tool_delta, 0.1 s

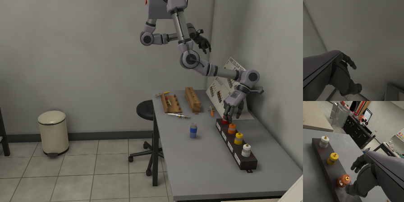R 426 698 1327, 1 100 0, -83 0 -56, 44, tips 15 17 124, 23 76 125, 5 77 126, -11 40 66, -27 37 59. L 421 573 2144, 39 88 -27, -57 0 -82, 28, tips 15 -17 125, 23 -76 126, 5 -43 74, -11 -40 66, -27 -38 59. Base. Camera 826, 1 42 91, 100 -1 0

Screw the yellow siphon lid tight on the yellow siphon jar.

R483490479500499482501t500500500i500501500m500500500r500501500l500500500 L500500500500500500499t500500500i500500500m500500499r500500500l500500500 B500500500
